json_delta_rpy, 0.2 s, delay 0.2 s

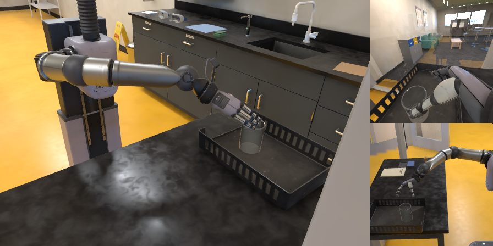R 652 200 150, 9 78 -62, 99 -11 0, 81, tips 13 -11 103, 17 89 104, 4 90 106, -10 90 103. Camera 1108 -398 533, -67 55 -50, 62 79 3

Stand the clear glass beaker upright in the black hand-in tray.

{"arm": {"position": {"x": -0.5, "y": -1.1, "z": 1.9}}}
